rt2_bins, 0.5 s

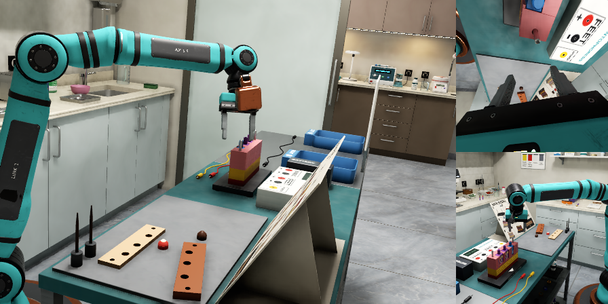R 527 451 187, 23 -31 -92, 81 58 0, 68. Camera 1084 -755 480, -42 87 -25, 88 46 10

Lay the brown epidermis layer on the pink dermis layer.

0 156 40 114 142 138 122 98
